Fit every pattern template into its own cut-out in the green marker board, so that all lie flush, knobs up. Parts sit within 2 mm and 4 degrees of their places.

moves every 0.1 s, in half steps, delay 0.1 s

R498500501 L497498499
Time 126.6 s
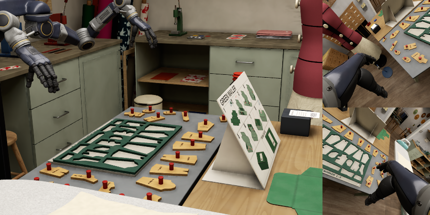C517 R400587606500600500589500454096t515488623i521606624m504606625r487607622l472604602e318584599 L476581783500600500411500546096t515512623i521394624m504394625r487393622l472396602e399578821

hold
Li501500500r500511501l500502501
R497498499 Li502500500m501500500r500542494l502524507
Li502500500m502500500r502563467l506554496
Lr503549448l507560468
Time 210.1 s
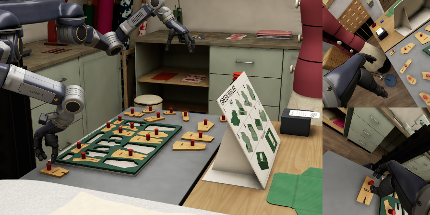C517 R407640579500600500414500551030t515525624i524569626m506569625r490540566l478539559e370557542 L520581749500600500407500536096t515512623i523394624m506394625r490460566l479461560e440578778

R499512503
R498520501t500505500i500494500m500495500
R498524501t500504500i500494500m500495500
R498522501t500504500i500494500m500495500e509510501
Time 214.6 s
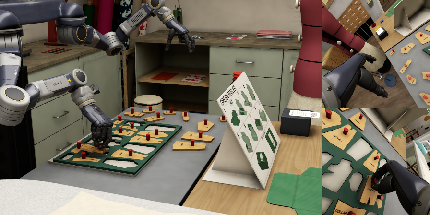C517 R446640607488599491591508460007t515534625i524554626m506557625r490541563l479539557e391588553 L520581749500600500407500536096t515512623i523394624m506394625r490460566l479461560e439578778

R500504496507508497500
R499508498
R497510499
R501506502
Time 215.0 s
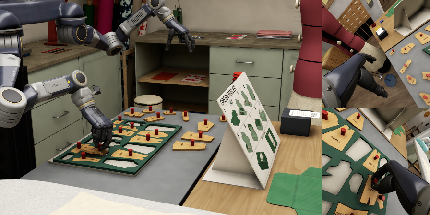C517 R447642607489599495590508457007t515534625i524554626m506557625r490541563l479539557e389590553 L520581749500600500407500536096t515512623i523394624m506394625r490460566l479461560e440578778

R505502502502500499500
R502504499506500493500
R494510496510500487500
R491512493511500485500
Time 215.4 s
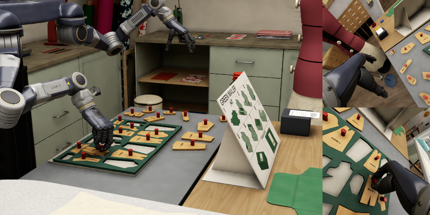C517 R447643607492600497590506457007t514533625i524553626m506557625r490541563l479539557e387590553 L520581749500600500407500536096t515512623i523394624m506394625r490460566l479461560e440578778

R491510493511500485500
hold
R496500500
hold
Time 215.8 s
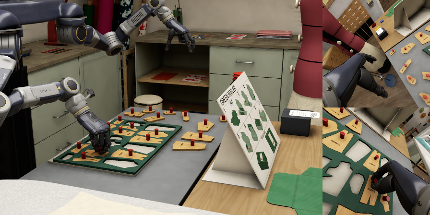C517 R446644607500600503590501457007t515533625i524554626m506557625r490541563l479539557e377591551 L520581749500600500407500536096t515512623i523394624m506394625r490460566l479461560e440578778

hold
Rt501503499i500498499l500500499 L500498494500498500500t500496501i500507501m500504500
R497498499t500501500i500499500m500499500l500500499 L503498486500494500500t500488501i500515501m500512500
Rt500499500i500501500m500501500l500500501 L510504468500484500500i500514500m500512500
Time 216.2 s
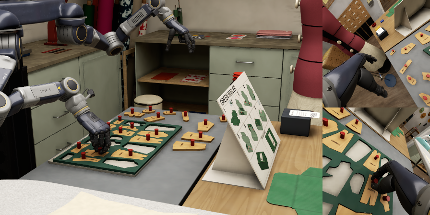C517 R446644607500600503590501457007t515533625i524554626m506557625r490541563l479539557e377591551 L520581748500600500406500535096t515510624i523400625m506397625r490460566l479461560e440578778

Rt500498500i500502500m500502500l500500501 L520512448500474500500t500487500i501511500m500512500
Rt500497500i500505500m500504500 L528522432502468499500t500488500i501512500m500512500
R499498498t500496500i499505500m500505500 L531534422502464499500t500487500i500513500m500512500
R498488490500502500500t500490499i499512499m500511500r500500502l501500501 L531546418499460498500t500487500i500512500m500512500
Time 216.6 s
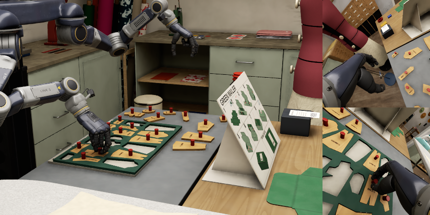C517 R446644607500600503590501457013t514530625i524557626m506560625r490541563l478539557e377591551 L526585736499600500401499515062t515493624i524418625m506414625r490460566l479461560e445578775

R497474477500506500500t501494499i500512499m500508500e491480489 L532556420499460498500t500489500i500511500m500512500e546512459
R495454446500512500500l500500502e467462479 L532568420500460500500t500490500i500505500m500511500e547514452
R493440414500516500500i500503500r500499501e444450474 L532578420500460500500t500493500i500504500m501505500e547522441
R490436387500522500500r500499501e425444477 L531588418499460498500t500497500m501504500e546528433
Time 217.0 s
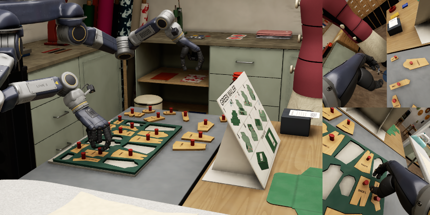C517 R446637598500600503587502451030t515524624i524569625m506569625r490541565l479539559e374587548 L533599719499600500401499485035t515479624i524429625m506428625r490460566l479461560e455581766

R488440371498526501500e420444484 L533596419499460498500t500501500i500501500m500501500e545530425
R489456364498528501500e423454493 L533606419499460498500t500499500i500502500m500503500r500500499l500500499e540532414
R490474366498526501500e435466501 L532612422500462500500i499500500m500501500r499500500l501500500e535530407
R491488369498526501500e450478504 L527608430500466500500t500497500i500501500m500502500r500500499l500500499e530526410
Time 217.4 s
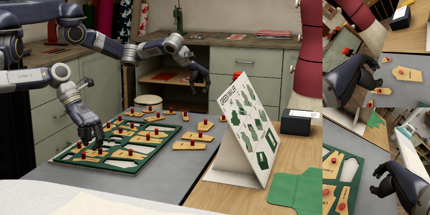C517 R444626570500600503576502435030t515524624i524569625m506569625r490540566l478539560e357575545 L541621701500600500410499457031t515477624i524431625m506431625r490460566l479461559e464588749

R491496378496526500500e466486506 L522596443499470498500t500499500i500499500m500499500r500500501l500500501e522520417
R492498404496520500500 L515564463499480498500m500499500
R495498435497514499500 L506532482499490498500
R495498467 L500512496499496498500
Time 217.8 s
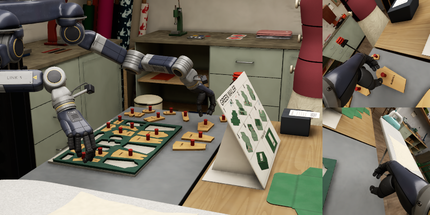C517 R443625546500600501565501424030t515524624i524569625m506569625r490540566l478539560e348571546 L546639690500600500420500441030t515476624i524431625m506431625r490460567l478461560e469592733

Lr500500499l500500499
R498498501498500501500 L499498503500500500500
hold
hold
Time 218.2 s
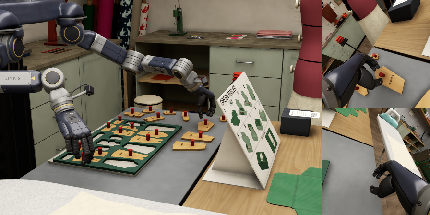C517 R442625543500600500563500422030t515524624i524569625m506569625r490540566l478539560e347571546 L546640690500600500420500440030t515476624i524431625m507430625r490460566l478461559e469593731

hold
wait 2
R500498504 L497498503
hold
L499498503
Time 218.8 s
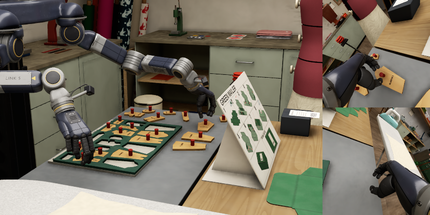C517 R442625543500600500563500422030t515524624i524569625m506569625r490540566l478539560e348571546 L546640690500600500420500440030t515476624i524431625m507430625r490460566l478461559e469592731

hold
L498498501
L498500501t500496500i500504500m500505500
L498506501t500495500i500505500
L500514500t500495500i500505500m500505500
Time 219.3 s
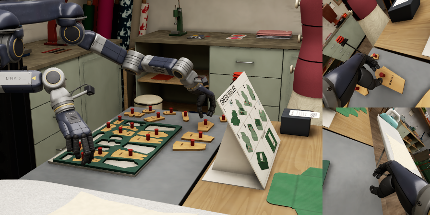C517 R442625543500600500563500422030t515524624i524569625m506569625r490540566l478539560e348571546 L546640690500600500420500440026t515474624i524433626m506433626r490460566l478461559e469592731

L500522500t500495500i500505500m500505500
L498526501t500496500i500505500m500505500
L498522501t500496500i500506500m500506500
L498516501t500496500i500506500m500506500
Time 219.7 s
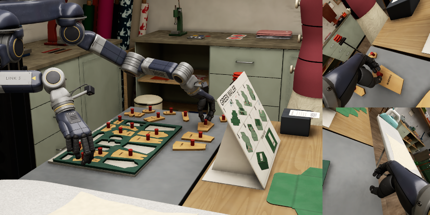C517 R442625543500600500563500422030t515524624i524569625m506569625r490540566l478539560e348571546 L546645690500600500420500440014t515468624i524439626m506439626r490460566l478461559e469594730

L498510501t500495500i500506500m500506500
Lt500501500i500506500m500501500
Lt500497499i499502499m500501499
Lr500500498l501500499
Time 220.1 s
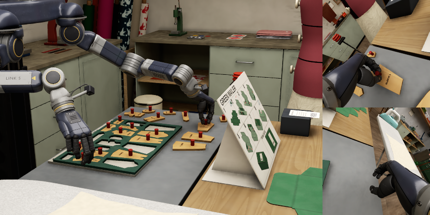C517 R442625543500600500563500422030t515524624i524569625m506569625r490540566l478539560e348571546 L546647689500600500420500440008t515467625i524444626m507444626r490460566l478461559e468595730

Li499500499l501500498
L499498503r500499498
L499488503
L495474498500502500500
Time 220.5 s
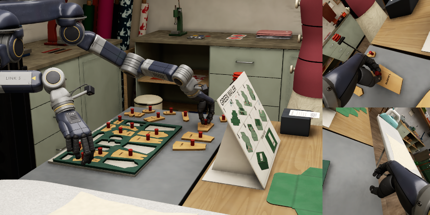C517 R442625543500600500563500422030t515524624i524569625m506569625r490540566l478539560e348571546 L546647689500600500420500440008t515466625i523443626m507444625r490459564l479461557e468595730

L484458483500508500500
L469448463500518500500e508486508
L452452436500530500500e504492505
L434466415500540500500e501500497
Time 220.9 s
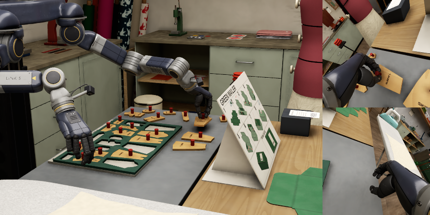C517 R442625543500600500563500422030t515524624i524569625m506569625r490540566l478539560e348571546 L541637684500600500415500448008t515466625i523443626m507444625r490459563l479461557e469593731

L425482403500546500500e498506490
L424494400500548500500e499508483
L423498398498548501500e501508476
L424498400498548501500e504506472
